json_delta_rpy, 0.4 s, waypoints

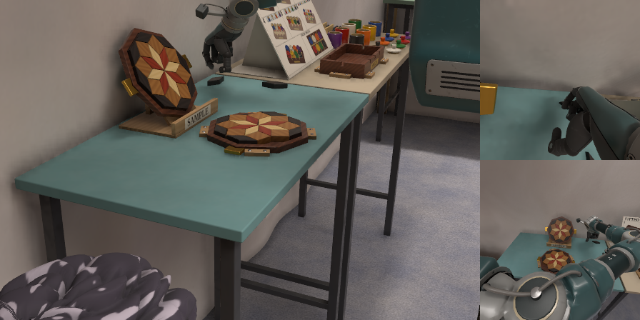R 660 -388 53, -3 4 -100, 82 -58 -5, 24, tips 17 19 106, 17 74 107, 6 43 74, -10 41 66, -21 39 60. Base. Camera -24 1041 479, 37 -85 -39, -92 -40 1

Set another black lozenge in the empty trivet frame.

{"arm": {"position": {"x": 40.8, "y": -76.3, "z": -34.0}, "rotation": {"roll": -1.8, "pitch": -2.0, "yaw": -3.4}, "thumb": {"thumb_x": -0.5, "thumb_y": -0.2, "thumb_z": -0.3}, "index": {"index_x": -0.1, "index_y": 0.5, "index_z": 0.2}, "middle": {"middle_x": 0.0, "middle_y": 0.0, "middle_z": 0.1}, "ring": {"ring_x": 0.0, "ring_y": 0.0, "ring_z": 0.2}, "little": {"little_x": -0.5, "little_y": 0.0, "little_z": -0.6}}, "base": {"forward": 0.0, "left": 0.1, "turn_left": 0.0}}
